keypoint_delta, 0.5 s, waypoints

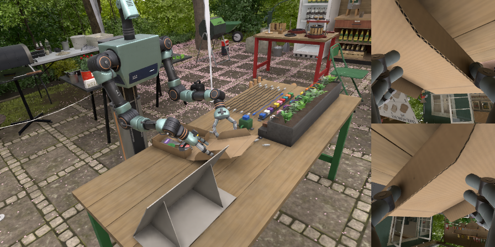R 57 735 1048, 72 68 10, -23 10 97, 83, tips 0 -51 145, 12 49 147, -12 49 147. L 169 737 1199, 10 68 -72, 99 -10 5, 88, tips 0 56 145, 12 -50 147, -12 -48 147. Base. Camera 832, -4 48 88, 100 8 0

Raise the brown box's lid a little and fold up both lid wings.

R522467475451555577509453530t500509501i500500500m500500500 L530468486409555525479451482t500484501i500501500m500500500 B500500500
